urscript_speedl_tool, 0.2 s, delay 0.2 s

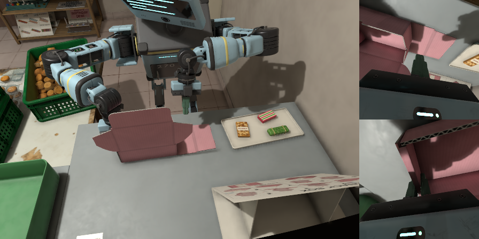R -256 764 517, 4 97 -26, 99 0 15, 9. L 8 685 626, -3 90 -44, 98 10 14, 0. Base. Camera 808, -2 76 65, 100 2 0

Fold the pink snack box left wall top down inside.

speedl(in_tool([0.000, 0.000, 0.000, 0.00, 0.00, 0.00]), a=5) # right
rq_move(255) # right
speedl(in_tool([0.000, 0.000, 0.000, 0.01, -0.01, 0.00]), a=5) # left
rq_move(255) # left
set_base([0.000, 0.000, 0.00])
